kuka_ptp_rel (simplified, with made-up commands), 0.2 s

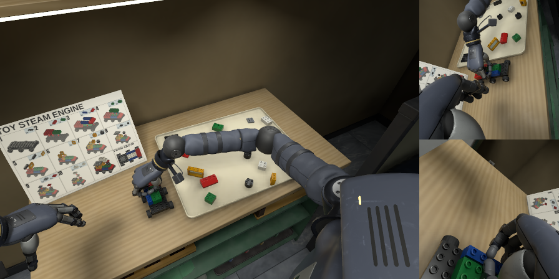R joints 67 42 -69 87 79 -54 -11, 624 -151 51, 6 3 -100, 64 76 7, 0, tips 17 38 106, 19 54 108, 7 44 64, -10 42 58, -22 41 52. L joints 87 23 -53 56 101 -100 -57, 614 131 254, 0 0 -100, 8 100 0, 96, tips 15 12 123, 21 -106 124, 4 -106 125, -13 -107 122, -28 -104 102. Torso joints 635. Base. Camera 216 192 818, 32 -63 -71, -89 -46 2

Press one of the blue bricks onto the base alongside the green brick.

R: PTP_REL {A1 0.41, A2 -0.01, A3 0.17, A4 0.27, A5 0.01, A6 -0.52, A7 0.35}
R: SET_thumb({thumb_x 0.5, thumb_y 1.0, thumb_z -0.5})
R: SET_ring({ring_x 0.5, ring_y 0.6, ring_z -1.3})
L: PTP_REL {A1 -0.05, A2 0.15, A3 0.05, A4 0.29, A5 0.05, A6 0.00, A7 0.13}
